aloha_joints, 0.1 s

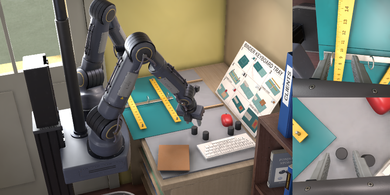R joints -25 31 -25 117 36 21 99, 465 -112 79, 29 35 -89, 77 -64 0, 44. L joints -59 32 -101 136 35 51 26, 256 270 92, 0 -24 -97, 100 1 0, 39. Torso joints 479. Base. Camera -74 -1531 1111, 19 84 -51, 96 -26 -6
[-1.030, 0.554, -1.754, 2.379, 0.611, 0.889, 0.455, 0.36, -0.437, 0.533, -0.440, 2.038, 0.636, 0.373, 1.728, 0.40, 0.479, 0.000, 0.000, 0.000]

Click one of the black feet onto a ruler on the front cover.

[-1.030, 0.554, -1.754, 2.379, 0.611, 0.889, 0.455, 0.36, -0.348, 0.595, -0.349, 2.034, 0.698, 0.303, 1.651, 0.40, 0.479, 0.000, 0.000, 0.000]
